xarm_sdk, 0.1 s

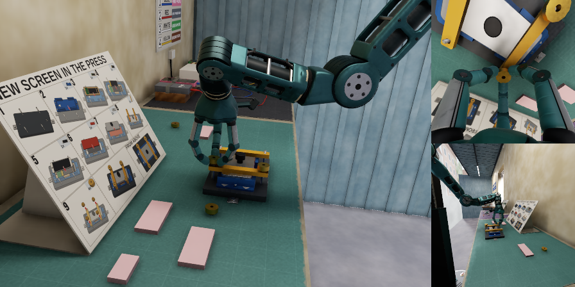R 344 355 67, 0 0 -100, -77 64 0, 20, tips 0 -17 151, 16 9 151, -16 9 152. Base. Camera -287 784 408, 77 -52 -37, -55 -84 5
arm.set_servo_cartesian([344.1, 355.4, 67.2, -180.0, -0.1, -129.8])
arm.set_gripper_position(113)
arm.move_thumb(0.0, -17.3, 150.8)
arm.move_index(16.1, 9.3, 151.3)
arm.move_middle(-16.0, 9.2, 151.6)
base.move(0.0, 0.0, 0.0)

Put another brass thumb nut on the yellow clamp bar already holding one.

arm.set_servo_cartesian([346.6, 355.0, 69.7, -180.0, -0.1, -128.1])
arm.set_gripper_position(108)
arm.move_thumb(0.0, -18.4, 150.9)
arm.move_index(16.7, 9.4, 151.9)
arm.move_middle(-16.5, 9.3, 152.1)
base.move(0.3, 0.0, 0.0)
